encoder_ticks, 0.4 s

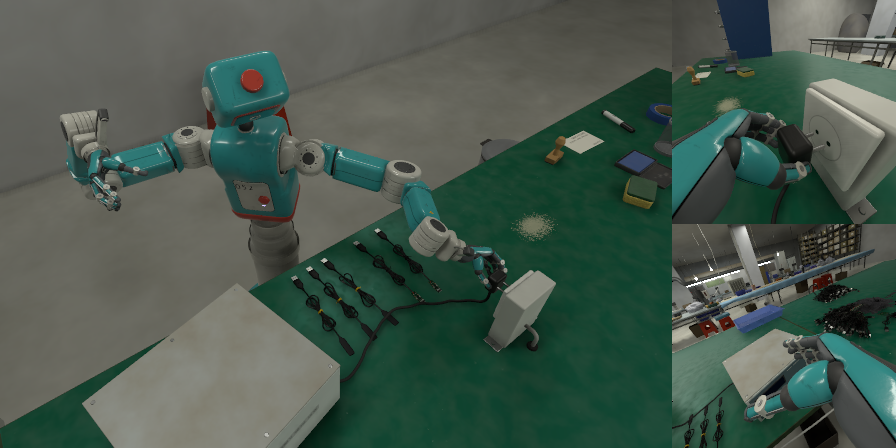R joints 97 48 -29 104 -93 75 -92, 389 -97 308, 12 92 -36, 99 -13 0, 63, tips 10 -8 81, 14 69 82, 3 70 83, -8 70 80, -19 69 68. L joints 43 83 -22 78 20 -85 140, 326 567 94, 53 58 -62, 70 -71 -6, 31, tips 10 -9 82, 13 -50 83, 3 -50 83, -8 -50 80, -18 -46 72. Torso joints 165. Camera 895 327 760, -71 -10 -70, -14 99 0
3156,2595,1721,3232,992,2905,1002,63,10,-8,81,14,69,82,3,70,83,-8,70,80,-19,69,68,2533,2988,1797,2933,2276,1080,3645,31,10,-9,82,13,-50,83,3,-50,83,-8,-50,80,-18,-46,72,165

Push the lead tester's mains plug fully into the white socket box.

3156,2595,1721,3232,992,2905,1002,63,10,-8,81,14,69,82,3,70,83,-8,70,80,-19,69,68,2597,2936,1795,2873,2223,1095,3591,16,11,-32,76,13,-38,80,3,-44,82,-8,-45,80,-18,-46,72,165
